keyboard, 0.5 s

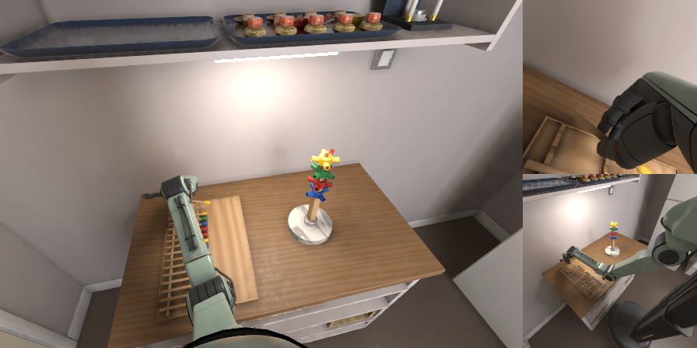R -314 734 630, -10 99 9, -5 -10 99, 5, tips 19 44 149, 31 68 150, 8 68 150, -13 51 68. Base. Head -11 43. Camera 821, 0 68 73, 100 0 0

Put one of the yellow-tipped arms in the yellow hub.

> d53 r41 w1 i2 e16 j26 x5
